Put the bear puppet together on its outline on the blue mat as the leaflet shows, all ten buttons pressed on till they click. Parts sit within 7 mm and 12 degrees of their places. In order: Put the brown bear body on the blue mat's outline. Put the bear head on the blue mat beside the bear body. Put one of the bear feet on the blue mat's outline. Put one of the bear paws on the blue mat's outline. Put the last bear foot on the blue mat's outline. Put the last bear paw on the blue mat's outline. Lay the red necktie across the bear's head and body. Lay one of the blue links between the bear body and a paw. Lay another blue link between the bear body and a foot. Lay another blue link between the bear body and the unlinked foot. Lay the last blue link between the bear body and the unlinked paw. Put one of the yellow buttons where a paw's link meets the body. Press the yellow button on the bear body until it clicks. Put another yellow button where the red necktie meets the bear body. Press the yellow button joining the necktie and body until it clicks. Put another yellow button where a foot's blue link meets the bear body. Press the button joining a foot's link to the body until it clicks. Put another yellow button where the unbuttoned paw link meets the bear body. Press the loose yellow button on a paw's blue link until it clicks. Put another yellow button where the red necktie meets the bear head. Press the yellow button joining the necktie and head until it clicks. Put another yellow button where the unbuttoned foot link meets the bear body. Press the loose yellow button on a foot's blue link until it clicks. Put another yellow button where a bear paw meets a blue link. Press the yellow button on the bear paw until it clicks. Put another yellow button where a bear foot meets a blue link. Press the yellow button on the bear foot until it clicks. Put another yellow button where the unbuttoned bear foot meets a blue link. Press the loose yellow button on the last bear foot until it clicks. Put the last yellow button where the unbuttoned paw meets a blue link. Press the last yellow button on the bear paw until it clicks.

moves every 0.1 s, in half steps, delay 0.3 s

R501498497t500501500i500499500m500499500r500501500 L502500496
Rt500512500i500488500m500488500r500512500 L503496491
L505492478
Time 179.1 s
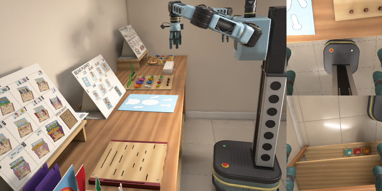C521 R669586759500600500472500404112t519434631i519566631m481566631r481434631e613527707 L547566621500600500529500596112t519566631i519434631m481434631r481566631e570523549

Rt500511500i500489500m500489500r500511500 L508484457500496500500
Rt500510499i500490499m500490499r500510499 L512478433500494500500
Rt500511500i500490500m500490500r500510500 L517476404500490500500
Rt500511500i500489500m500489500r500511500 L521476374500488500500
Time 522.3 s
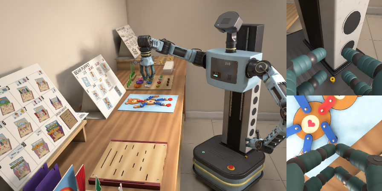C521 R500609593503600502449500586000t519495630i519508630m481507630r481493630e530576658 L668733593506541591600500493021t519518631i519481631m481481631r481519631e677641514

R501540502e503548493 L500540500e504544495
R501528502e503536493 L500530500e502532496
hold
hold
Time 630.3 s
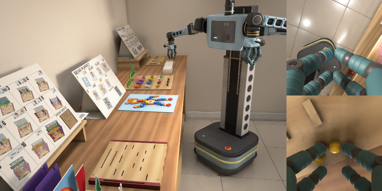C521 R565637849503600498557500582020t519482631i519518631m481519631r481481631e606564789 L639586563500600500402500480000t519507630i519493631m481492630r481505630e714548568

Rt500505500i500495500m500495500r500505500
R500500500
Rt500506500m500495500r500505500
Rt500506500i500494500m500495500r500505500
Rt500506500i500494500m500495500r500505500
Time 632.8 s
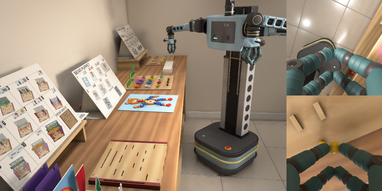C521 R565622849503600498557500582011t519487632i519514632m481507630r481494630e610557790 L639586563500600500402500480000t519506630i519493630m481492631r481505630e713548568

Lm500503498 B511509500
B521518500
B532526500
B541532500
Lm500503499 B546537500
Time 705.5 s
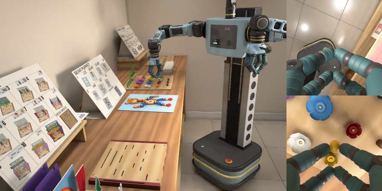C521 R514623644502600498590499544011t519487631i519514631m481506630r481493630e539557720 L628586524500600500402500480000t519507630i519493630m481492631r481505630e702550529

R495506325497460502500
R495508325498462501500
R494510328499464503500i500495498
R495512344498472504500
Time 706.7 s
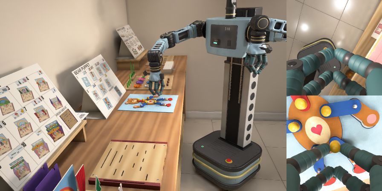C521 R512627577503600499562499578011t519488631i519515631m481506630r481493630e537563650 L628586523500600500402500480000t519507630i519493630m481492631r481505630e702550529

hold
Li500504499
R500498504
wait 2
R502500503
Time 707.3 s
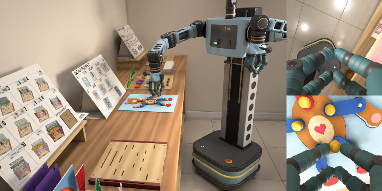C521 R512628576502600498562500578011t519488631i519515631m481506631r481493630e538563648 L628586523500600500402500480000t519507630i519493630m481492631r481505631e702550529

R507504503
R509506503
R509510503
R509512503
R509512503
R507512503 Lr500497498
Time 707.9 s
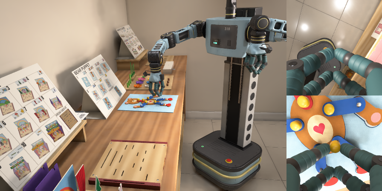C521 R512628576502600498562500578011t519488631i519515631m481506631r481493630e538563649 L628586523500600500402500480000t519507630i519494631m481492631r481505631e702550529

R505514504
R502514503
R502514503
R501514502
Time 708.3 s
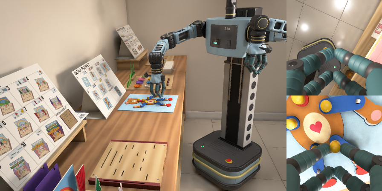C521 R514630576502600498562500578011t519488631i519515631m481506631r481493630e538564649 L628586523500600500402500480000t519507630i519494631m481492631r481505631e702550529

R501512502
R501510502
R502508503
R502506503
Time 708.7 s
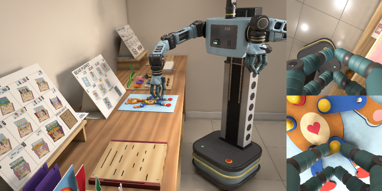C521 R514633576502600498562500578011t519488631i519515631m481506631r481493630e538565649 L628586523500600500402500480000t519507630i519494631m481492631r481505630e702550529

R500504504
hold
Li500503498
R501500502
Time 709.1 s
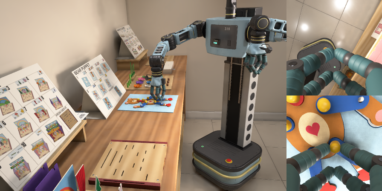C521 R514634576502600498562500578011t519488631i519515631m481506631r481493630e539566648 L628586523500600500402500480000t519507630i519494631m481492631r481505630e702550529

hold
Li500503499
Rt500503499i500497499m500497499r500502499
R500498504t500501500i500499500m500499500r500501500
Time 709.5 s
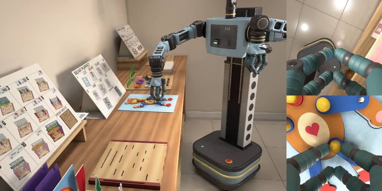C521 R514635576502600498562500578011t519488631i519515631m481506631r481493630e539566648 L628586523500600500402500480000t519507630i519493630m481492631r481505630e702550529

R500496504t500499500i500501500m500501500r500499500
R500492507t500496500i500503500m500504500r500497500
R502486506t500494500i500505500m500507500r500493500
R500482504t500494500i500506500m500510500r500491500
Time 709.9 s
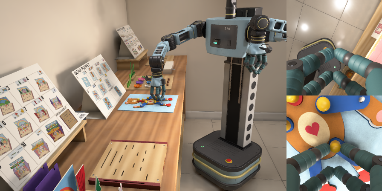C521 R514635576502600498562500578012t519488631i519516631m481506631r481493630e539566648 L628586523500600500402500480000t519507630i519493630m481492631r481505630e702550529

R500480504t500497500i500502500
Ri500498500r500495501
Rm500503500
Li500504499
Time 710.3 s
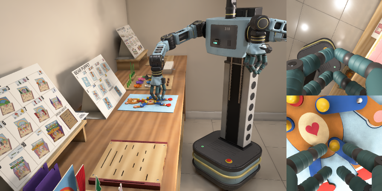C521 R514633577502600498562500579021t519482631i519520631m481512631r481487631e538566649 L628586523500600500402500480000t519507630i519493630m481492631r481505630e702550529

Rr500499500
hold
hold
hold
hold
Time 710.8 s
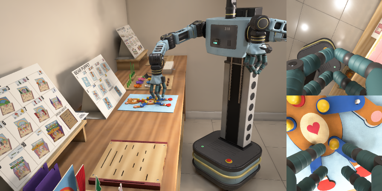C521 R514632577502600498562500578020t519481631i519518631m481518631r481482631e538565650 L628586523500600500402500480000t519507630i519494631m481492631r481505630e702550529

R500498504
R502498506
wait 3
Rt500502500i500498500m500499500r500501500
Rt500506500i500494500m500495500r500505500
R501498502
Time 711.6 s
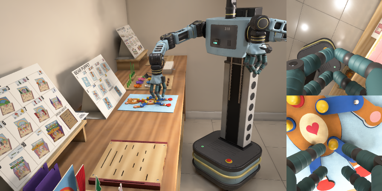C521 R514632577502600498562500578020t519481631i519518631m481518631r481482631e537565650 L628586523500600500402500480000t519507630i519494631m481492631r481505630e702550529

Rt500506500i500494500m500495500r500505500
R501500502t500506500i500494500m500495500r500505500
R499504503t500506500i500494500m500495500r500505500
R499508503t500506500i500494500m500495500r500505500
R499512503t500505500i500495500m500495500r500505500
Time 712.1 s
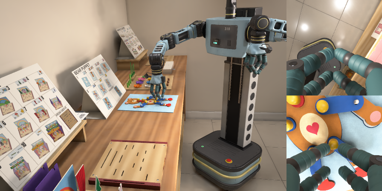C521 R514631577502600498562500578008t519488631i519512631m481513631r481487631e537565650 L628586523500600500402500480000t519507630i519494631m481492631r481505630e702550529

R501514502m500495500r500505500 Li500503498
R502512503t500503499i500496498m500498499r500503499
R502512503t500506496i500490495m500493496r500508496
Rr500507496 Lr500496499
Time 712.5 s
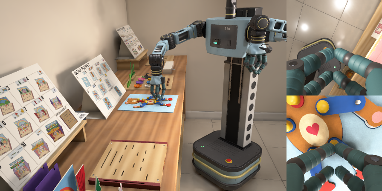C521 R514633577502600498562500578000t519494632i519507632m481508631r481492631e538565650 L628586523500600500402500480000t519507630i519494631m481492631r481505630e702550529

hold
R502500503r500506497
R500494504t500508497i500489495m500492496r500508496
R500492504t500507498i500490496m500494497r500506497
hold
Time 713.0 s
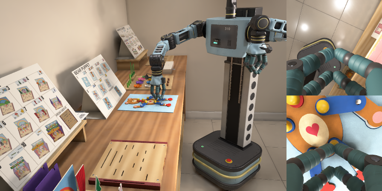C521 R514633577501600498562500578000t519493631i519507631m481507630r481494630e538566649 L628586524500600500402500480000t519507630i519493630m481492631r481505631e702550529

hold
hold
R501498502t500507497i500489495m500492497r500508496
R501498502i500488494m500491496r500509495
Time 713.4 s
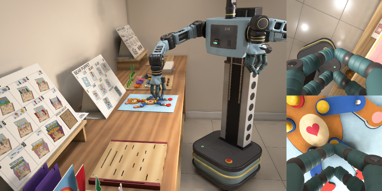C521 R514633577502600498562500578000t519494631i519506631m481506630r481494630e538565650 L628586523500600500402500480000t519507630i519493630m481492631r481505631e702550529

R501494502t500506497i500490495m500493497r500507497
R501486502t500498499i500499498m500500499r500499499
R501480516t500490500i500509500m500509501r500490501
R501480542500502500500t500487500i500512500m500512501r500487501
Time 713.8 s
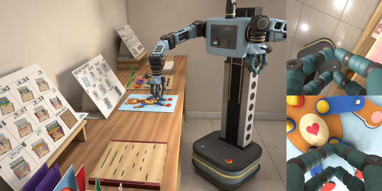C521 R514632577502600498562500578000t519495631i519506631m481506630r481495630e538565650 L628586523500600500402500480000t519507630i519493630m481492631r481505631e702550529

R499480577500508500500r500489501
R499482610499516498500
R498482637499528498500
R501482656501538497500
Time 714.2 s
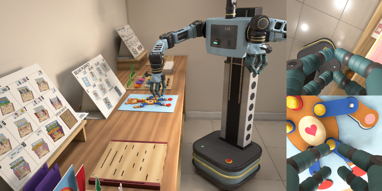C521 R514630580502600498562500578013t519485631i519514631m481514631r481486631e536564652 L628586523500600500402500480000t519507630i519493630m481492631r481505631e702550529

R501482668501546497500
R504482673502550496500
R504486676502552496500 Lr500497498
R505490675503552498500
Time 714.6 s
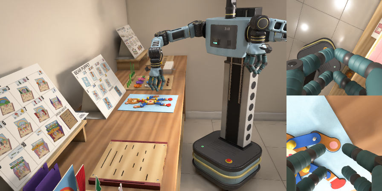C521 R513627601501600497574501568021t519481631i519518631m481518631r481481631e529563674 L628586524500600500402500480000t519507630i519493630m481492631r481505631e702550529

R507496677502554499500
R508500675502554499500
R510500674501554497500
R511500676502552496500
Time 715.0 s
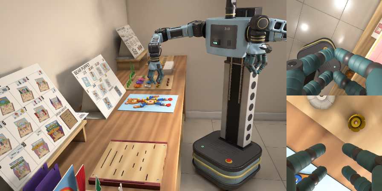C521 R513624628501600496590501544021t519481631i519518631m481519631r481481631e531560701 L628586524500600500402500480000t519507630i519493630m481492631r481505630e702550529

R513500675502552496500
R513500675503552498500
R514500674502554499500e615464595
R514500674502554499500e624466582
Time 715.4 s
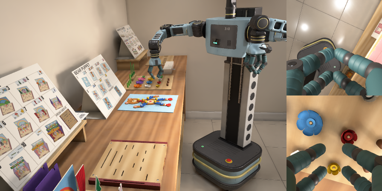C521 R514624656500600496599501516021t519481631i519518631m481519631r481481631e542556725 L628586524500600500402500480000t519507630i519493630m481492631r481505630e702550529

R517500674502554499500
R519500673502552499500
R519500673502552499500
R520502672502552499500e603476527
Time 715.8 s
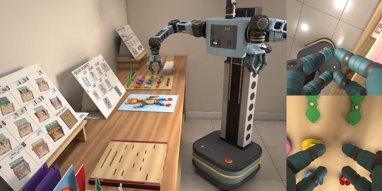C521 R516625684499600496599500487021t519481631i519518631m481519631r481481631e561550741 L628586524500600500402500480000t519507630i519493630m481492631r481505630e702550529

R520502672502552499500e596482519
R522504671502552499500e584486512 Li500504499
R524504670502552499500e571488507
R524506670502552499500e557494504
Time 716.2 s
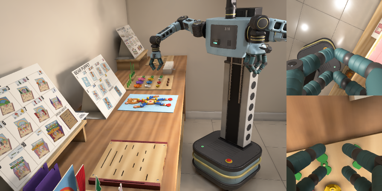C521 R518625712499600497591500459021t519481631i519518631m481519631r481481631e580545749 L628586524500600500402500480000t519507630i519493630m481492631r481505630e701550528

R525504669503552501500e544500502
R527506671503552501500e534504502
R528506670503552501500e520508501
R528508670503552501500e504516502
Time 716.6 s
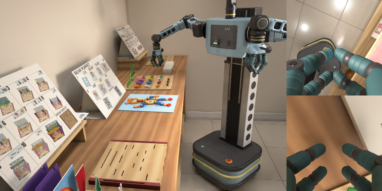C521 R521626739499600497575499434021t519481631i519518631m481519631r481481631e592543751 L628586524500600500402500480000t519507630i519494631m481492631r481505630e701550528

R530508669502552499500e494522502
R530510669503550501500
R531512659503540501500
R527514642503528501500
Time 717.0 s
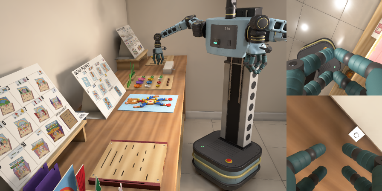C521 R525627767498600497553499415021t519481631i519518631m481519631r481481631e596545751 L628586524500600500402500480000t519507630i519494631m481492631r481505630e702550528

R521514615
R515512583
R509508554 Li500503498
R503504531
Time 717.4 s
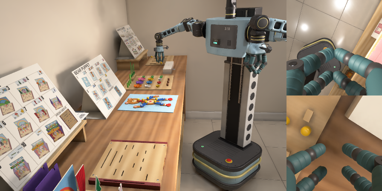C521 R530629792497600497534498406021t519481631i519518631m481519631r481481631e592550751 L628586524500600500402500480000t519507630i519494631m481492631r481505630e702550528

hold
Lr500496499
hold
hold
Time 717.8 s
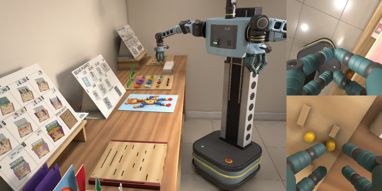C521 R532631801497600498532499405021t519481631i519518631m481519631r481481631e586554751 L628586524500600500402500480000t519507630i519493630m481492631r481505630e702550528

hold
hold
hold
R501498497
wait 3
R496504498500498500500
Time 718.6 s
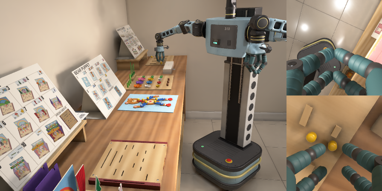C521 R531631801497600499532500405021t519481631i519518631m481519631r481481631e585554750 L628586524500600500402500480000t519507630i519493630m481492631r481505631e702550528

R492508498500494500500
R489514498500492500500
R487520499
R492524498501496502500 Lr500497498
R494526499501496502500
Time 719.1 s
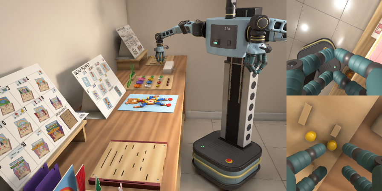C521 R531631801498600499533500406021t519481631i519518631m481519631r481481631e584554750 L628586524500600500402500480000t519507630i519493630m481492631r481505631e702550528

R499522498
R500516500
R500508500500500500500
R502504499
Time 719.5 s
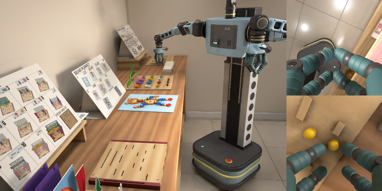C521 R529635801497600499536500407021t519481631i519518631m481519631r481481631e582556750 L628586524500600500402500480000t519507630i519493630m481492631r481505630e702550528

hold
hold
Rt500504500i500496500m500495500r500505500
R503500501
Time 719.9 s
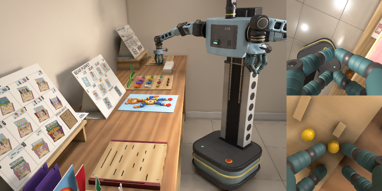C521 R529637801497600499537500407021t519481631i519518631m481519631r481481631e581558749 L628586524500600500402500480000t519507630i519493630m481492631r481505630e702550528

Rm500495500r500505500 Li500504499
Rt500505500i500495500m500495500r500505500
Rt500504500i500495500m500495500r500505500
Rt500504500i500495500m500495500r500505500
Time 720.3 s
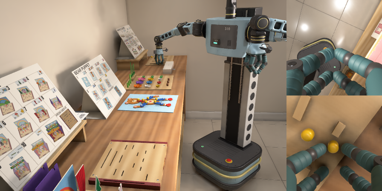C521 R529637801497600499537500407018t519483631i519517631m481515631r481485631e581557749 L628586524500600500402500480000t519507630i519493630m481492631r481505630e702550528

Rt500505500i500494500m500495500r500505500
Rt500499500i500498499m500495500r500505500
Rt500499500m500495500r500505500
Rt500503498i500493497m500496498r500503498
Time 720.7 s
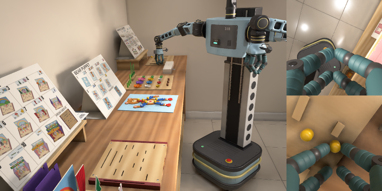C521 R529637800497600499537500407013t519487631i519516632m481510631r481490631e581557749 L628586524500600500402500480000t519507630i519494631m481492631r481505630e702550528

R501500502t500506498i500491497m500496497r500504497
R501496502m500496497
R501486502t500504499
R500476500
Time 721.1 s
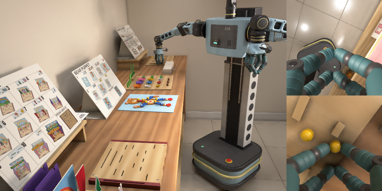C521 R529637801497600499537500407012t519488631i519516631m481507631r481493631e581557749 L628586524500600500402500480000t519507630i519494631m481492631r481505630e702550528

R502470499
R502470499
R502478499
hold
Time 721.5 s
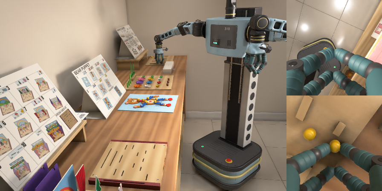C521 R529635801497600499537500407010t519488631i519514631m481506630r481493630e582556750 L628586524500600500402500480000t519507630i519494631m481492631r481505630e701550528

hold
hold
R502506499
R502514499
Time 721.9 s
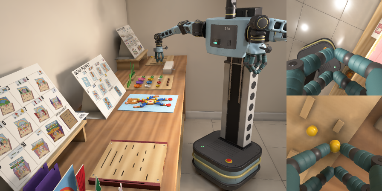C521 R529632801497600499537500407010t519488631i519514631m481506630r481493630e583554750 L628586524500600500402500480000t519507630i519494631m481492631r481505630e702550528

R502522499
R500526500 Li500503498
R500524500
R500518500 Lr500496499
R502510499 Li500503499
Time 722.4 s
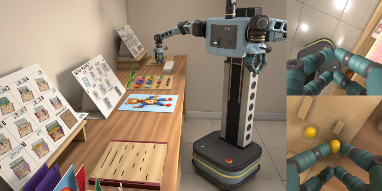C521 R529634801497600499537500407010t519488631i519514631m481506630r481493630e582555750 L628586524500600500402500480000t519507630i519494631m481492631r481505630e702550528

hold
hold
hold
Rt500504499i500495499m500497499r500503499
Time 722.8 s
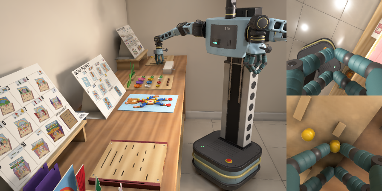C521 R529637801497600499537500407010t519488631i519514631m481506630r481493630e581557749 L628586524500600500402500480000t519507630i519493630m481492631r481505631e702550528

Rt500501500i500498500m500499500r500501500
R503500501t500499500i500501500m500501500r500499500
Rt500497500i500504500m500503500r500497500
Rt500495500i500506500m500505500r500495500
R506500501t500493500i500507500m500510500r500491500
Rt500493500i500507500r500491501
R503502501t500494500i500506500m500507501
Rt500496500i500505500
